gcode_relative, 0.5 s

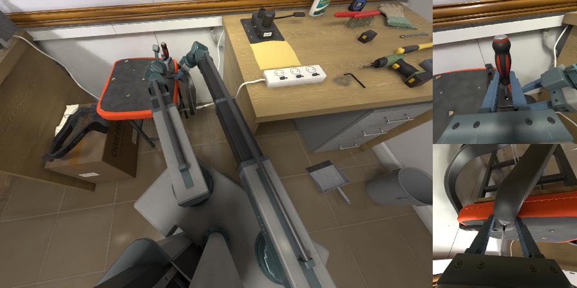R 507 692 591, -21 64 -74, -94 -35 -4, 47. L 489 725 691, 77 54 -33, 57 -82 0, 20. Camera 12 39 1211, 36 27 -89, 59 -81 0

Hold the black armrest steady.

T1 G91 G1 X0.1 Y-0.2 Z0.0 A0.0 B0.0 C0.0 S37.9
T2 G91 G1 X1.2 Y-1.3 Z-0.4 A-0.1 B0.0 C11.9 S0.0
